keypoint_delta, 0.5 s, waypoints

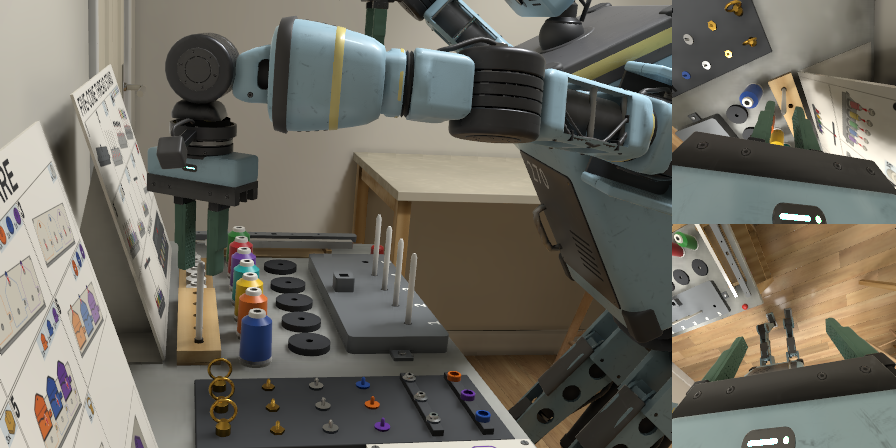R 70 47 1444, 0 100 0, -7 0 100, 110. L -130 269 839, 0 100 0, -91 0 42, 26. Base. Camera 383, 2 25 97, 100 -7 0

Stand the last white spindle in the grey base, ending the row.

R500500500 L500535500495499501504499498 B500500500
